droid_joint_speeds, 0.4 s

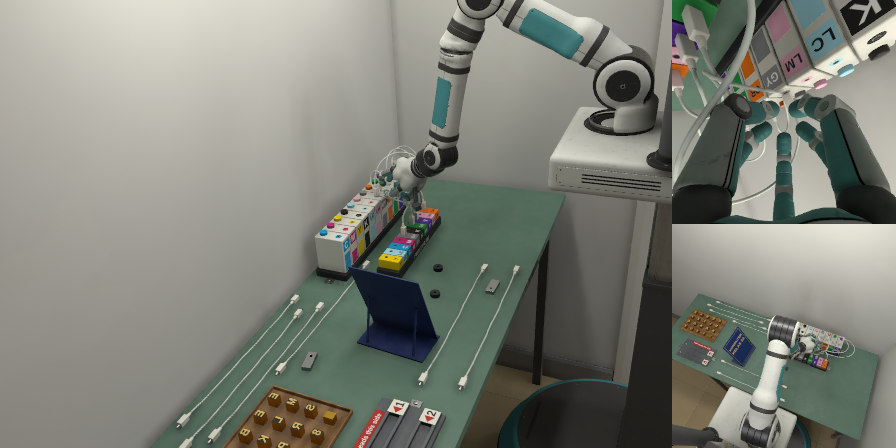R joints -6 52 119 34 -45 -17, 652 -36 977, 74 -32 -60, 61 -6 79, 28, tips 0 -22 147, 21 -7 146, 13 18 147, -13 18 147, -21 -7 146. Torso joints 866. Base. Camera -80 1467 1775, 46 -75 -48, -87 -48 -10

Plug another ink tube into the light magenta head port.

[0.03, 0.00, 0.06, -0.14, 0.04, -0.56, 0.82, 0.000, 0.000, 0.000, 0.000, 0.000, 0.000, 0.000, 0.000, 0.000, 0.000, 0.000, 0.000, 0.000, 0.000, 0.000, 0.000, 0.000, 0.000, 0.000]
